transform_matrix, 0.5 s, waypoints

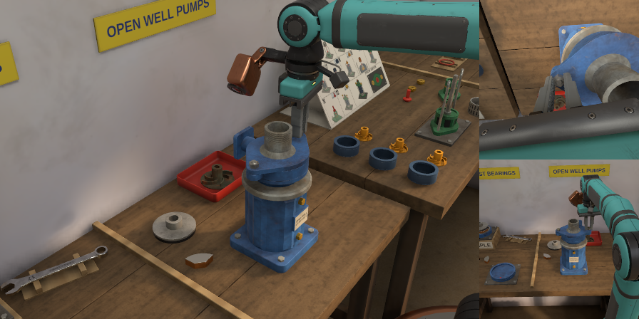R 495 -119 995, 0 0 -100, 22 98 0, 16. Camera 348 779 1480, 25 -81 -53, -96 -29 -1
matrix: -0.976 0.216 0.000 0.495 0.216 0.976 0.000 -0.119 0.000 0.000 -1.000 0.995; gripper: 0.016

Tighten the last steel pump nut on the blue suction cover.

matrix: -0.132 0.991 -0.001 0.495 0.991 0.132 0.001 -0.120 0.002 -0.001 -1.000 0.995; gripper: 0.000
